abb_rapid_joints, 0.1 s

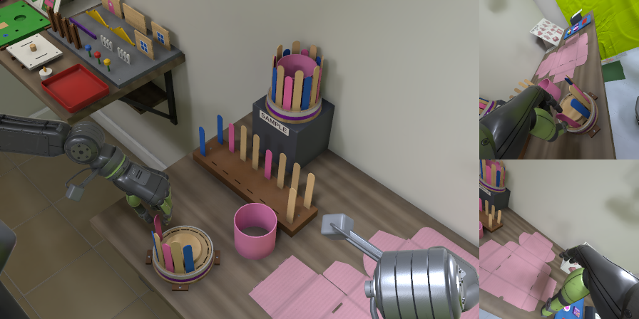R joints 91 66 -53 111 -102 98 -140, 452 -319 399, 0 0 -100, 100 0 0, 96, tips 15 -12 123, 21 106 124, 4 106 125, -13 107 122, -28 104 102. L joints 59 71 -76 116 89 -38 -22, 418 205 112, 7 -10 -99, -51 85 -12, 9, tips 16 -30 124, 16 -64 125, 7 -43 69, -10 -41 61, -22 -39 55. Torso joints 427. Base. Camera 72 -393 1015, 48 49 -73, 71 -70 0
T_ROB_R: MoveAbsJ [91.0,66.3,-52.6,111.3,-101.5,98.5,-140.5], vmax, fine, tool0;
T_ROB_R: g_MoveTo 96.0;
T_ROB_R: Set_thumb [15.0,-12.0,123.1];
T_ROB_R: Set_index [21.1,105.6,124.2];
T_ROB_R: Set_middle [4.0,106.3,125.3];
T_ROB_R: Set_ring [-12.5,106.7,121.6];
T_ROB_R: Set_little [-28.1,104.4,102.2];
T_ROB_L: MoveAbsJ [59.2,70.8,-76.4,115.9,89.4,-38.2,-22.3], vmax, fine, tool0;
T_ROB_L: g_MoveTo 9.1;
T_ROB_L: Set_thumb [15.7,-29.6,124.3];
T_ROB_L: Set_index [15.8,-64.3,125.2];
T_ROB_L: Set_middle [6.6,-43.0,69.2];
T_ROB_L: Set_ring [-9.7,-41.1,60.6];
T_ROB_L: Set_little [-21.8,-39.1,55.3];
Set_torso [426.9];
Set_base [0.0,0.0,0.0];

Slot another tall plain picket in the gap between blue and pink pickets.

T_ROB_L: g_MoveTo 8.6;
T_ROB_L: Set_thumb [14.8,-30.2,124.3];
T_ROB_L: Set_index [15.3,-63.5,125.7];
T_ROB_L: Set_middle [6.6,-43.0,71.2];
T_ROB_L: Set_ring [-9.7,-40.1,65.6];
T_ROB_L: Set_little [-20.8,-39.1,57.3];
Set_base [0.0,0.1,0.0];
